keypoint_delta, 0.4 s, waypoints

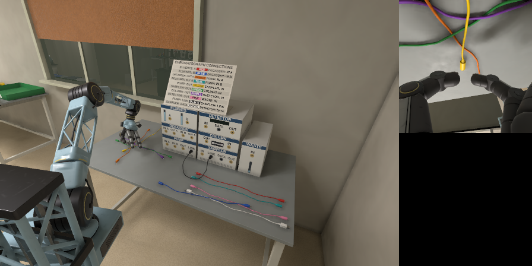R -493 719 1219, -17 92 -35, 77 -10 -63, 18, tips 0 -22 158, 30 125 157, 0 20 160, -30 124 157. Base. Camera 774, 2 45 89, 100 -4 0

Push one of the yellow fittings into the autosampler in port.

R500509498499500502499501502i500500500m500501500 B499500500
